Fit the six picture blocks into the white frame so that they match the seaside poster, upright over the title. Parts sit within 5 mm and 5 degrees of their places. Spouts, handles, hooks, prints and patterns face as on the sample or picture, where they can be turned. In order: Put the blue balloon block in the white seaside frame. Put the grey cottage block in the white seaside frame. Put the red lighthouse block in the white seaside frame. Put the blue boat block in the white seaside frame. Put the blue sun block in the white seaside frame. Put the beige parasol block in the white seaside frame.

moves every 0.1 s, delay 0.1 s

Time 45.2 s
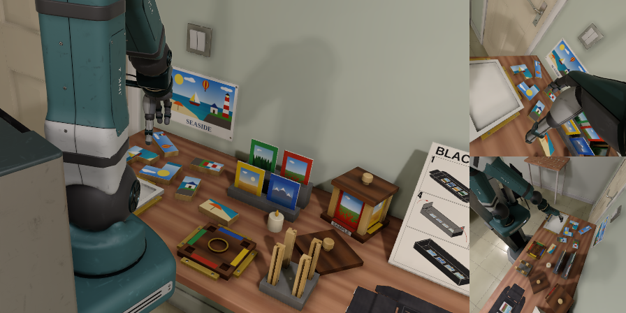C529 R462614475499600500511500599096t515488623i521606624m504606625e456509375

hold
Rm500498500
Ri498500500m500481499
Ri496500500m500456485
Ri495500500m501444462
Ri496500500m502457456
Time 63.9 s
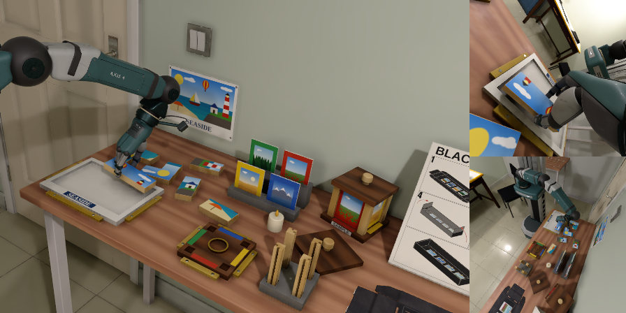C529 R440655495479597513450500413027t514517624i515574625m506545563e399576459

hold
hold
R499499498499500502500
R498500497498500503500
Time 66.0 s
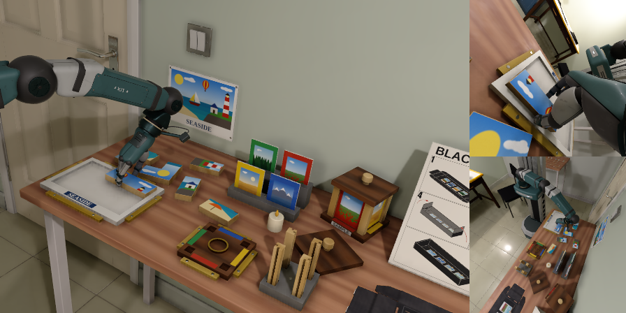C529 R441662495476596511450497414029t514516624i514576626m506545563e400585460

R505482498507496499500t501494500i501508500m500498507
R510480496514492497500m500498508
R513481494519488494500i500501500m500500506
R515485494521486492500m500501504
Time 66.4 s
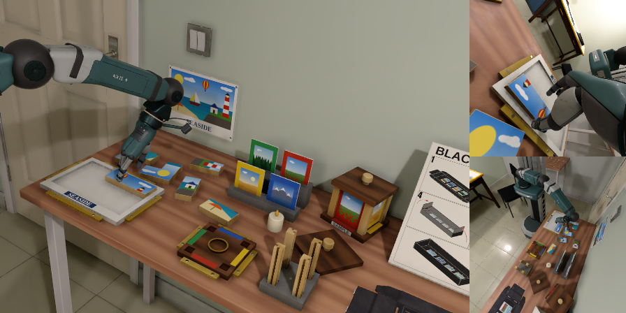C529 R443655494477595520455507411040t515508624i515585626m506543569e400574457

R516488494521484490500m500501503
R517490494520483489500
R517491495518482487500
R516492496516482486500
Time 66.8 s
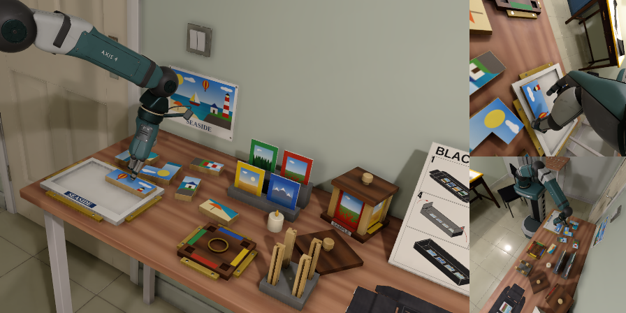C529 R451650493482588543480539410041t515508624i515585626m506544574e397554448

R516493496515481485500
R517494495513480484500
R517494495511480483500
R517494496510481482500
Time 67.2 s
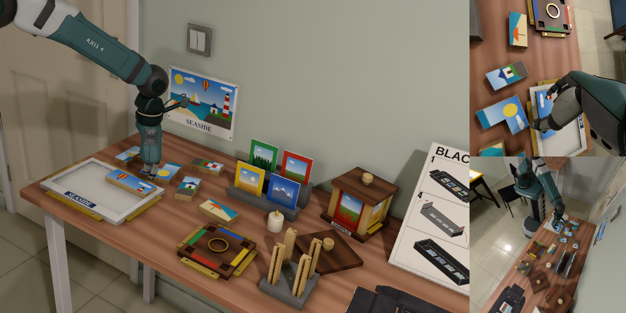C529 R458647491485581557515559421041t515508624i515585626m506544574e393543441

R517495496508481481500
R517496496507481480500
R517496496505481479500
R517497496503482478500
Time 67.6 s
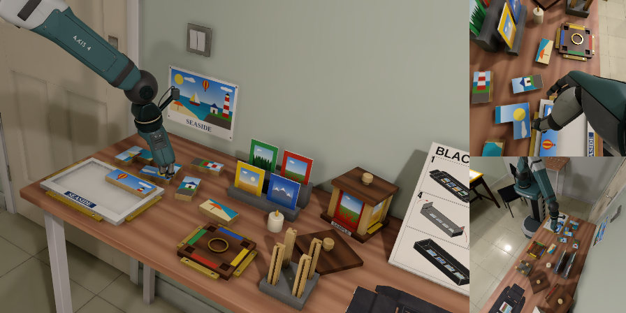C529 R465644490489577563552559438041t515508624i515585626m506544574e391537436

R517498496502483478500
R516500496500483477500
R516501497499484477500
R515503497497485477500
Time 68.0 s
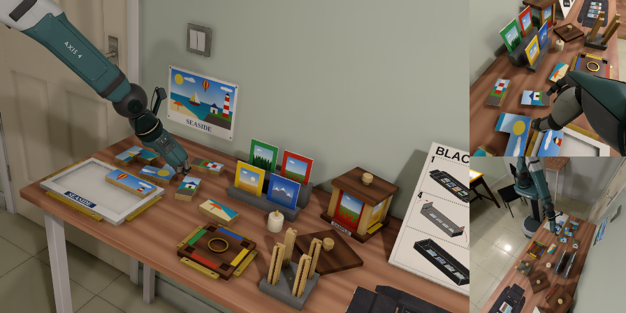C529 R473643489497577564582538458041t515508624i515585626m506544574e390535433

R514506497497486478500
R512510497496489480500
R508512498497493486500
R504512499499496492500
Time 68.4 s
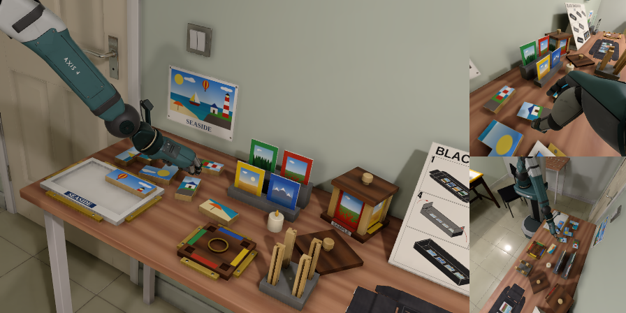C529 R479646488509579560597508476041t515508624i515585626m506544574e394538433

R502507500
R501503499500500499500
R500500499
hold
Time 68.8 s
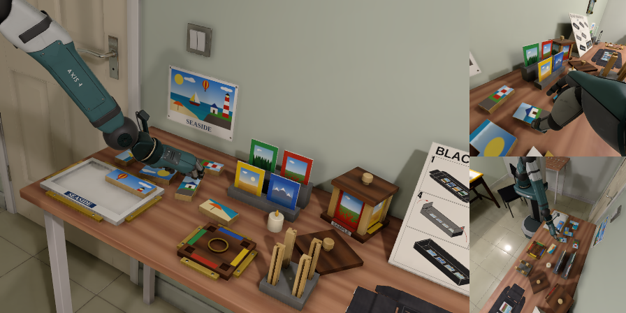C529 R480649487513579560598500479041t515508624i515585626m506544574e396541434

hold
hold
R500504500
R500510501
R500516501
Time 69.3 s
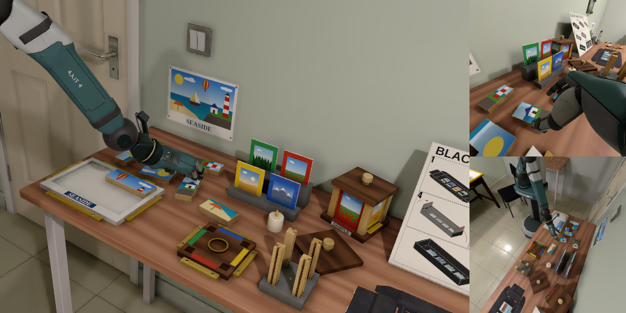C529 R480650487513579560598500479041t515508624i515585626m506544574e396541434

R500519500
R500519500
R500519499
R500517500
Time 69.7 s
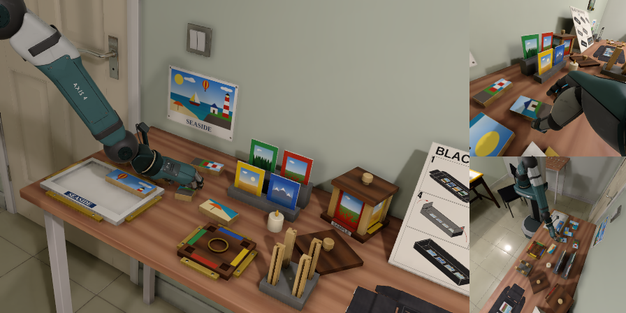C529 R480659488513579560598500479041t515508624i515585626m506544574e399546436

R500514500
R500510500
R500506499
hold
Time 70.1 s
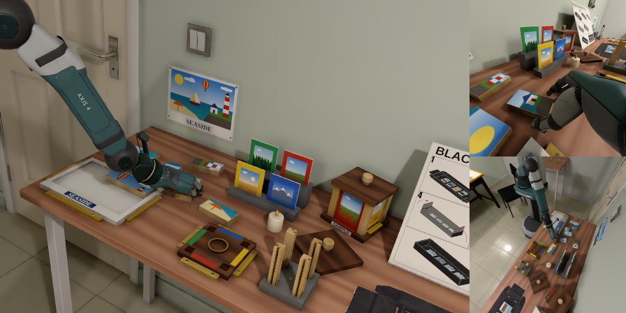C529 R481664488513579560598500479041t515508624i515585626m506544574e402551437

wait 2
Rt500504500i500496500
hold
Rt500504500i500496500
Rt500504500i500496500
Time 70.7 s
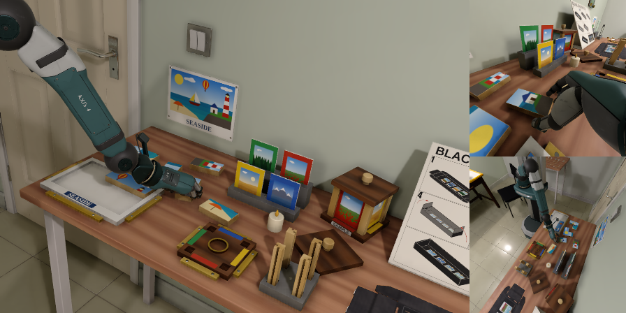C529 R480664487513579560598500479039t515510624i515583626m506544574e402551437

Ri500495500
Rt500503500i500495500
Rt500504500i500495500
Rt500504500i500494500
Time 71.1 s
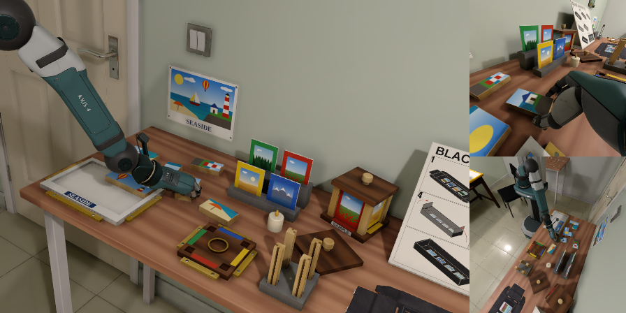C529 R480664487513579560598500479031t515515624i515577626m506544574e402551437

Rt500504500i500494500
Rt500502499i500496499
Rt501508499i501492498m500500498
Rt501513498i501488497m500500497
R500497500t501514498i501488498
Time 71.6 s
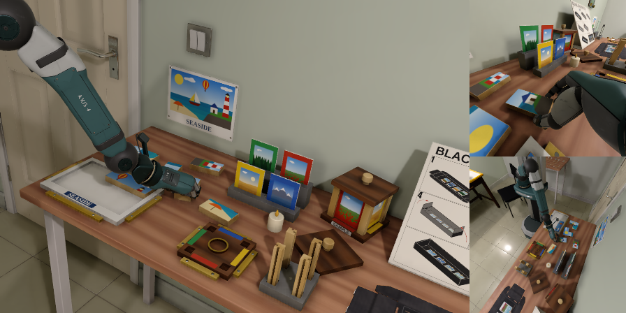C529 R480664487513579560598500479028t515515624i515574625m506544574e402551437

R500490500t501515498i501487498m500500497
R501482494500501500500m500500497
R503473482500503500500t501514498m500500497
R506470470500505500500m500500497
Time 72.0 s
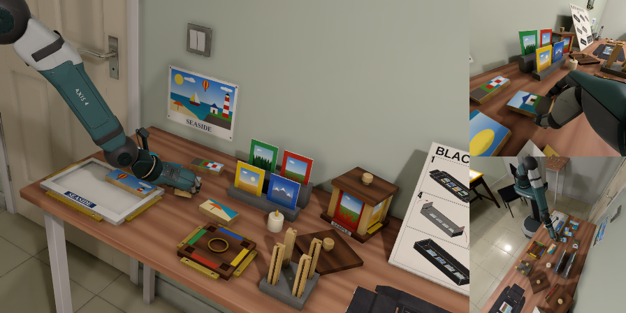C529 R481659486513579560598500478027t515517624i515574625m506544569e401548436

R508472460500507500500
R509476454499508500500m500500497
R510479451499508500500
R510483452499508501500m500500497
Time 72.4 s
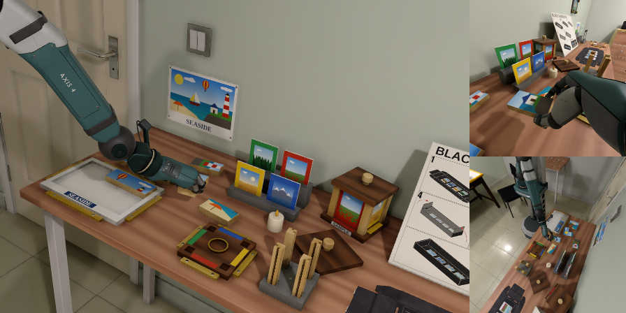C529 R485648468519579558595500468027t515517624i515574625m506544566e397539427

R510489454499508501500
R508496462499506500500
R505504476499504500500m500501498
R502506488500502500500
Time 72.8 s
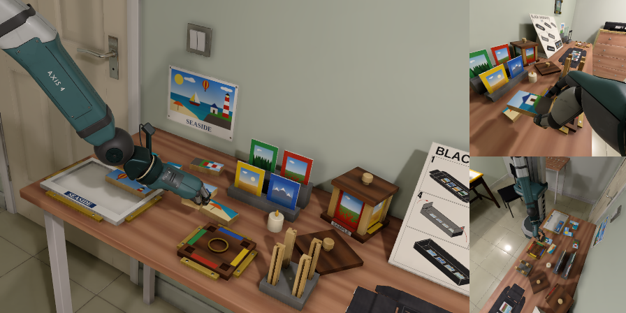C529 R488644452524580555591500459027t515517624i515574625m506544564e395535419

R501503495
hold
hold
hold
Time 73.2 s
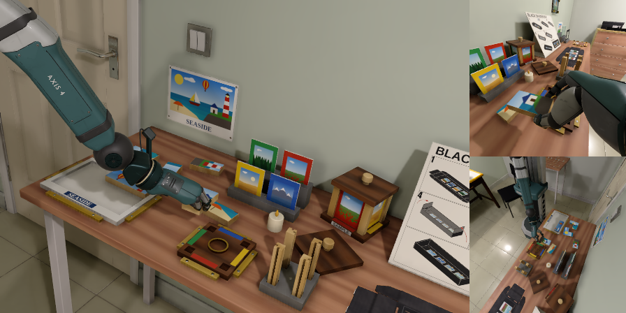C529 R489646449525580554591500458027t515517624i515574625m506545562e396535418

B497500500
B489500500
B477500500
B464500500
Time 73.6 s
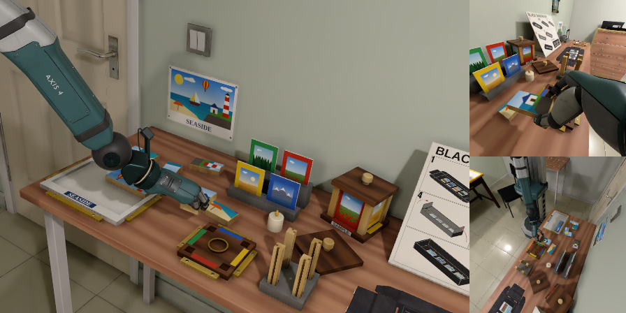C529 R487646451525580554591500458027t515517624i515574625m506545562e395535419

B453500500
B445500499
B439500499
B435500499
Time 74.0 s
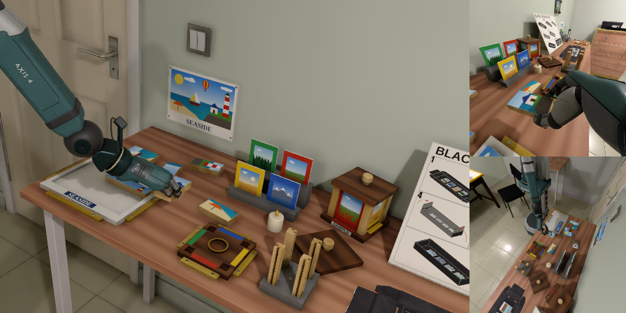C529 R469646461525580554591500458027t515517624i515574625m506545562e379535428

B434500499
B437500499
B441500499
B447500500
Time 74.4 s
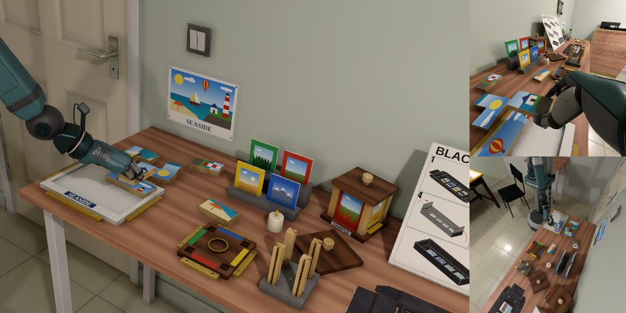C529 R445645475525580554590500457027t515517624i515574625m506545562e355535442

B456500500
B467500500
Rt500513498 B479500500
R501501499
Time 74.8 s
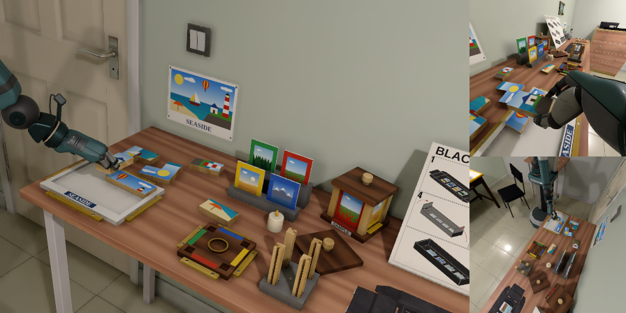C529 R429645483526580554590500457027t515517624i515574625m506545562e338535452

hold
hold
hold
hold
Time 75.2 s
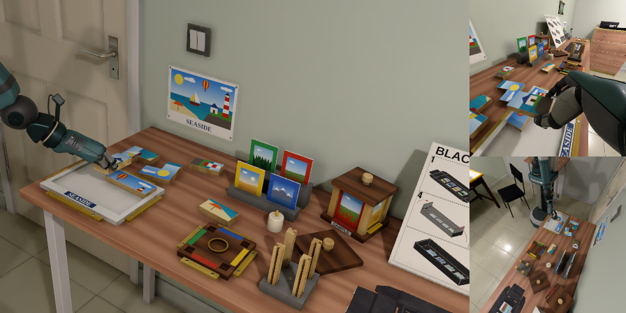C529 R429646483525580554590500457027t514517624i515574625m506545562e336535453

hold
hold
R500498498
R500498495500501500500
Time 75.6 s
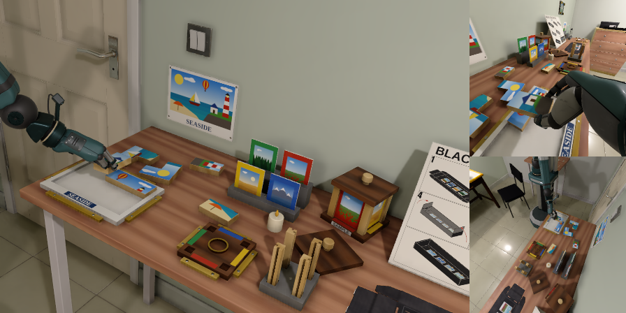C529 R429646484525580554590500457027t514517624i515574625m506545562e336535453

R500503485500503500500
R501511475500505500500
R501518472500505500500
R500522475500505500500
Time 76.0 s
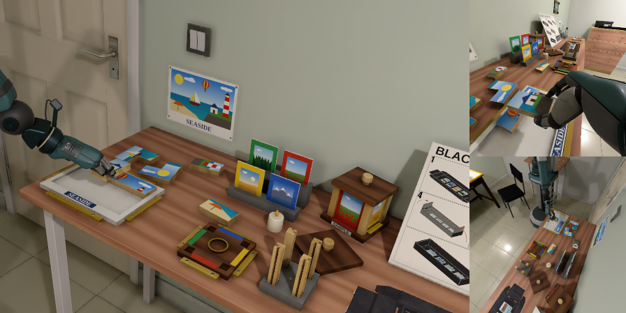C529 R429648476528580553588500453027t514517624i515574625m506545562e337536451

R500519484
R500514493
hold
R500502499
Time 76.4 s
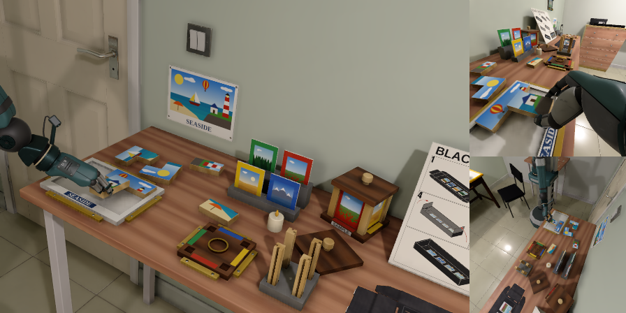C529 R430656471530580552587500450027t514517624i515574625m506545562e342540449

hold
hold
R500499499500500499500
R500500497
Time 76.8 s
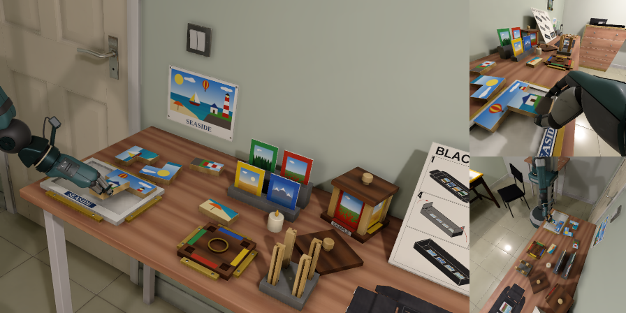C529 R430656471530580552587500450027t514517624i515574625m506545562e342541449

R500504498499500499500
R500508499
R501507501500500500500
R501503503501500500500
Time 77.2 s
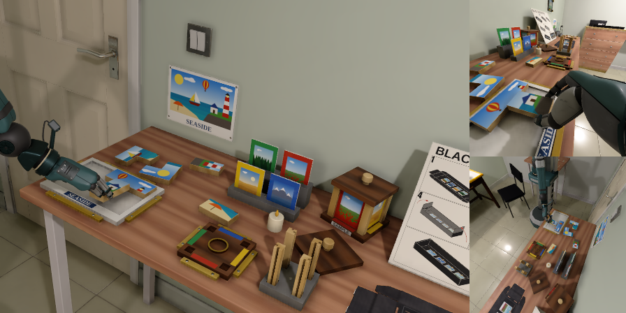C529 R430657470531580551587499450027t514517624i515574625m506545562e343542448

R501500503501500499500
R501500502
R501504501
R500508500
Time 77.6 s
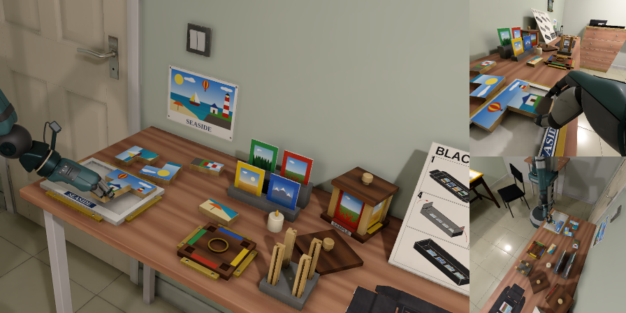C529 R430658471531580552587498450027t514517624i515574625m506545562e344543449

R500509500
R499507500
R499504500
hold
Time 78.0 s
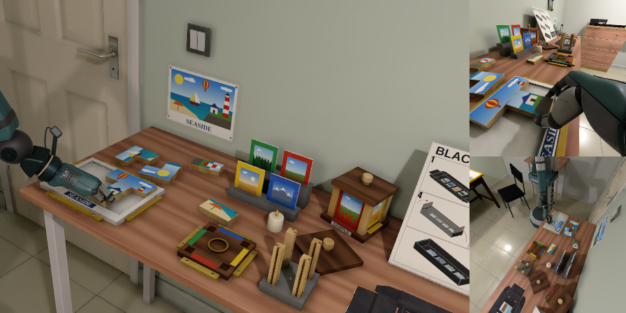C529 R430662471531579552587499450027t514517624i515574625m506545562e345545449

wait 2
Rt501507499i501493499
Rt499500500i500499500
Rt500498500i500502500
R500498500t500496500i500504500
R500493500t501491500i500511500m500499503
R501487502499499500500t501491500m500499507
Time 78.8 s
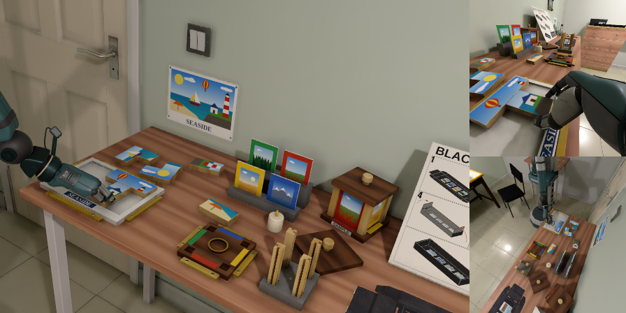C529 R430662471531579552587499450032t514514624i515577626m506545562e345545449

R503482511495494500500t501496500m500498507
R506479522490488499500i501502500m500499507
R508480532485482498500m500500505
R510484538483479497500m500501504
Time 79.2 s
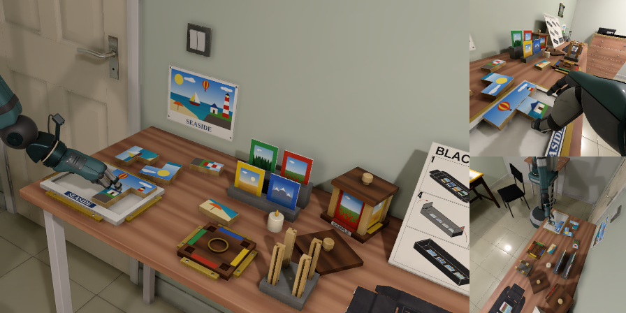C529 R432654477526584547592493462041t515508624i515585626m506543571e342541451

R510488541483479497500
R509490541483479496500
R509490541483478495500m500500501
R509491541483478495500
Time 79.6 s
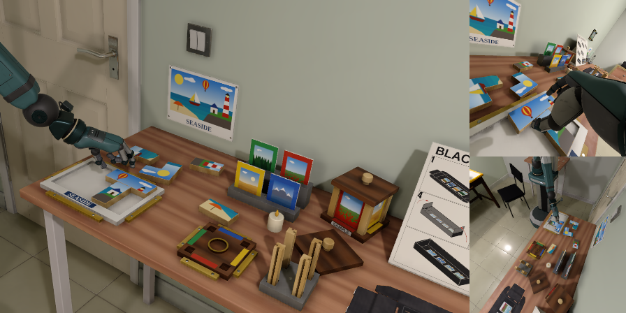C529 R436649493519593531598482496041t515508624i515585626m506544574e341541457

R508492542483478495500
R508492542483478495500
R508493542483478494500
R508494542484478493500
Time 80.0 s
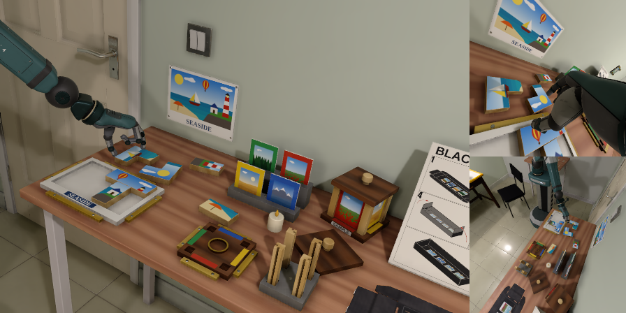C529 R439646510519598512592478532041t515508624i515585626m506543574e341545464

R507495542484479493500
R506495542484479493500
R506496541484478492500
R507497541484478492500
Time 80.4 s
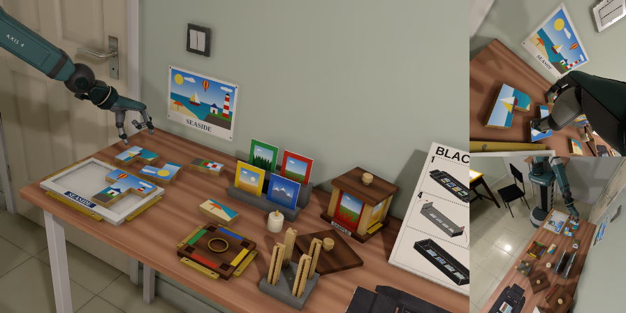C529 R443644527528596495574482564041t515508624i515585626m506543574e342551472

R507498541484479492500
R506500541485479491500
R506502538486480491500
R505503534487482492500
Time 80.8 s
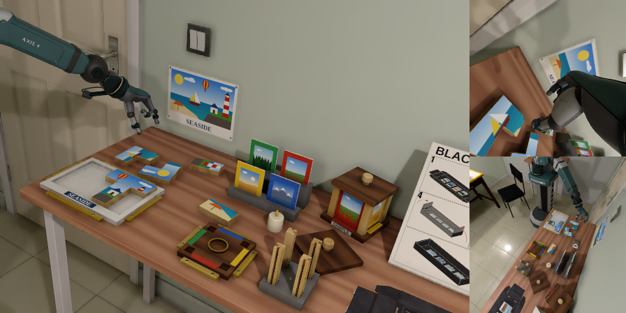C529 R446643542541590485552491585041t515508624i515585626m506543574e343562480

R503505524491487494500
R501507514495493496500
R500504506
R500501503
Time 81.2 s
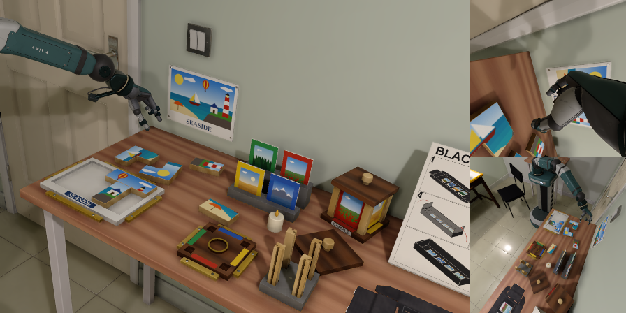C529 R448645552552583482533500594041t515508624i515585626m506543574e344573485

R500500501500500500500
hold
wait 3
R500499499
hold
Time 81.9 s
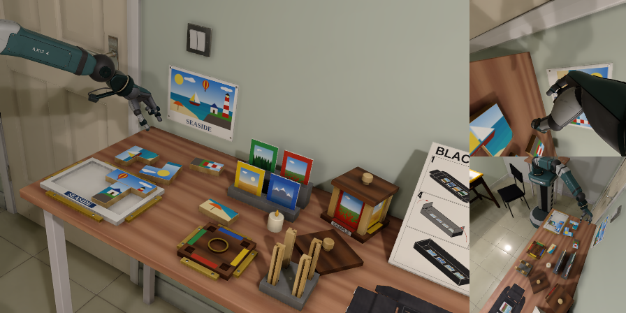C529 R448646553552583482533500594041t515508624i515585626m506543574e345574486

hold
R500499500
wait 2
B503500500
B513500500
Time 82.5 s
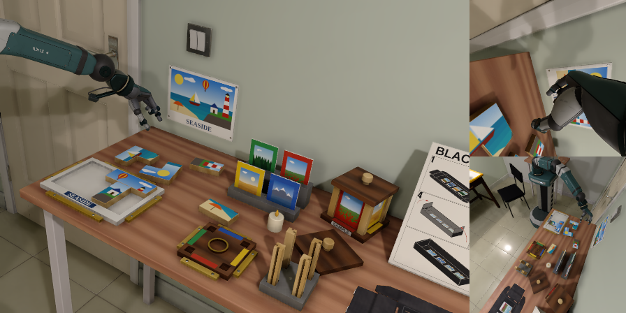C529 R448645552552583482533500594041t515508624i515585626m506543574e345574486

B528500501
B542500501
B552500501
B558500502
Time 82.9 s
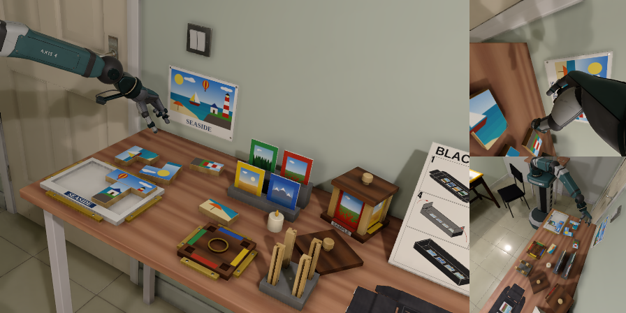C529 R457645547552583482533500594041t515508624i515585626m506543574e354574481

B561500502
B560500502
R500500500 B555500502
B546500502
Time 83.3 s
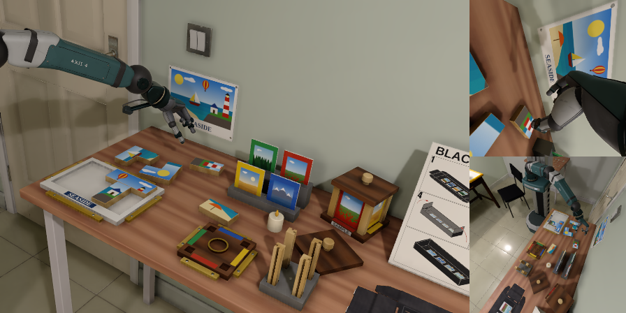C529 R479645535552583482532500595041t515508624i515585626m506543574e375574468

B534500501
B520500500
hold
hold
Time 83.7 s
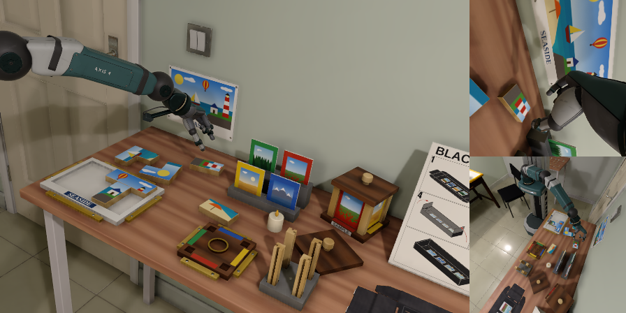C529 R491646529552583482532500595041t515508624i515585626m506543574e389574461

hold
hold
hold
hold
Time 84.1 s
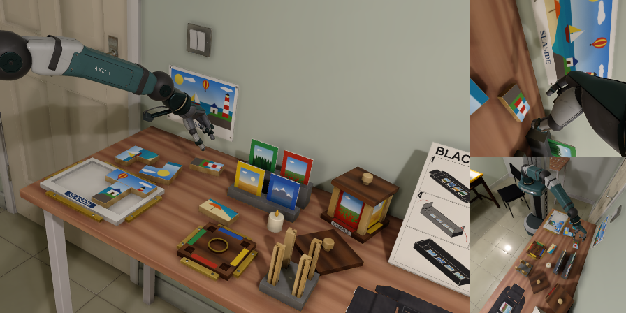C529 R492645528552583482532500595041t515508624i515585626m506543574e389574461

hold
hold
hold
R500501500
R500504500
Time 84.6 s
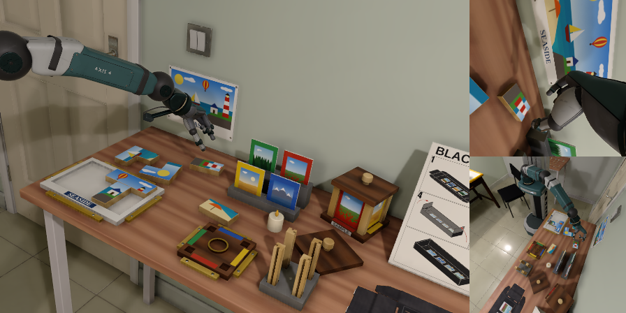C529 R492645528552583482532500595041t515508624i515585626m506543574e389574461

R501506500
R501508500
R501508499
R501506499500500499500
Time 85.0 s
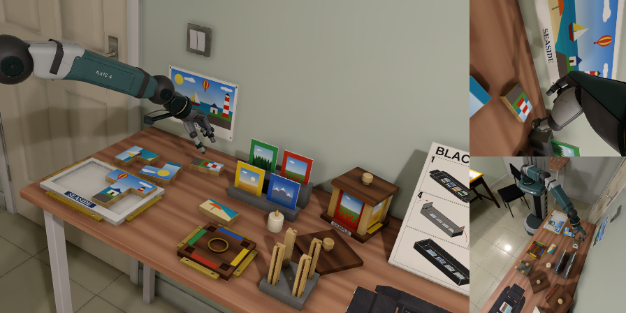C529 R492648528552583482532500595041t515508624i515585626m506543574e389576461

hold
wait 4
R499500500
hold
hold
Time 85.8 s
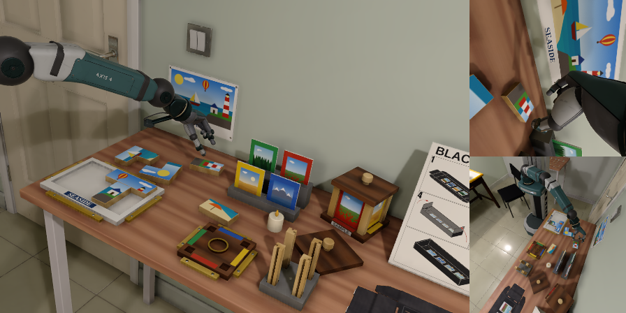C529 R492649528553583482532500595041t515508624i515585626m506543574e389577461

R499500500500500500500
hold
R500500500
R501504500
R500509500
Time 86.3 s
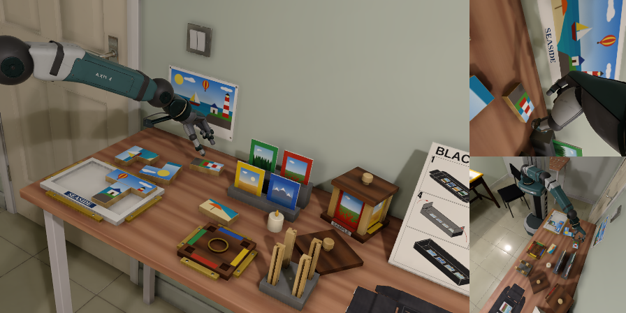C529 R492649528553583482532500595041t515508624i515585626m506543574e389577461

R500515500
R500519500500500501500
R500520500
R500519500
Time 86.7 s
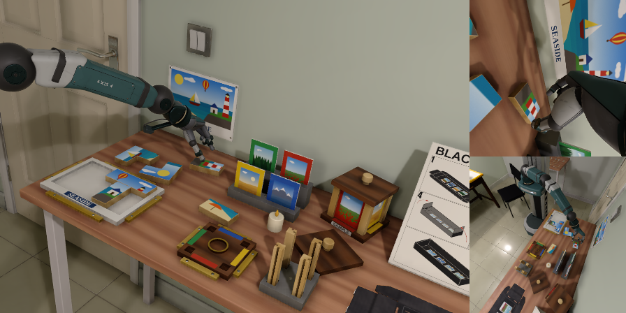C529 R492655528552583482532500595041t515508624i515585626m506543574e390581462

R500516500
R499514500
R500510500
R500506500
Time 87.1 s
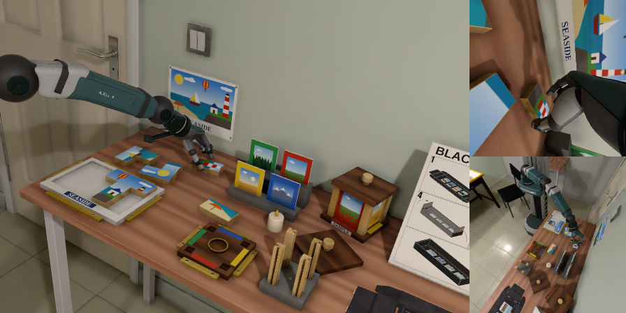C529 R492663528552583482532500595041t515508624i515585626m506543574e390587462

R500503500
hold
hold
hold
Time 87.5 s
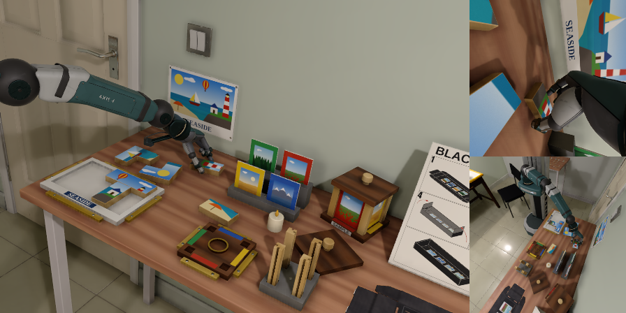C529 R492664529552583482532500595041t515508624i515585626m506543574e390588462

Rt500505500i499496500
hold
Rt500505500i500496500
Rt500504500i500496500
Rt500504500i500495500
Ri500495500
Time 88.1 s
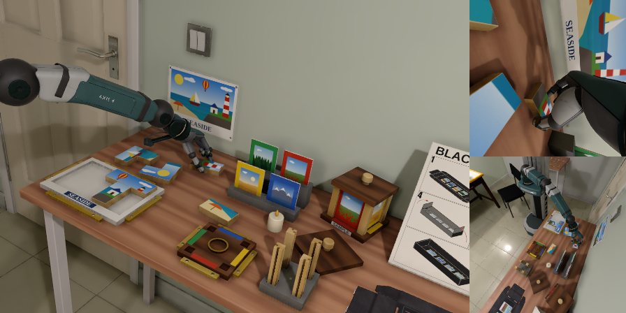C529 R492664529552583482532500595034t515513624i515581626m506543574e390588462

Rt500504500i500495500
Ri500494500
Rt500499500i500498499
Rt501504500i501494499m500500499
